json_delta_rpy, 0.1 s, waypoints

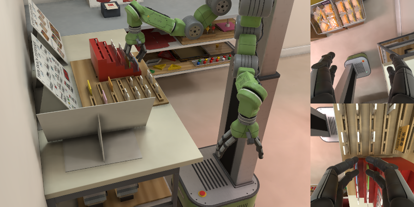R 430 -225 994, 1 -1 -100, 100 1 1, 16, tips 18 -16 147, 18 16 146, -18 16 146, -18 -16 147. L 244 507 971, 0 0 -100, 95 -32 0, 126, tips 18 74 147, 18 -74 147, -18 -74 147, -18 74 147. Base. Camera 840 1282 1872, -26 -76 -60, -95 32 2

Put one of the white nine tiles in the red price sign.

{"right": {"position": {"x": -45.7, "y": 56.3, "z": -32.2}, "rotation": {"roll": 0.4, "pitch": 0.1, "yaw": 0.0}, "grip": 0.13, "thumb": {"thumb_x": 0.0, "thumb_y": -0.1, "thumb_z": 0.0}, "index": {"index_x": 0.0, "index_y": -0.1, "index_z": 0.0}, "middle": {"middle_x": 0.0, "middle_y": 0.7, "middle_z": 0.5}, "ring": {"ring_x": 0.0, "ring_y": -0.1, "ring_z": 0.0}}, "left": {"position": {"x": 0.3, "y": 0.1, "z": -0.1}, "rotation": {"roll": -0.5, "pitch": 0.0, "yaw": -0.2}}, "base": {"forward": 0.4, "left": 0.5, "turn_left": 0.0}}
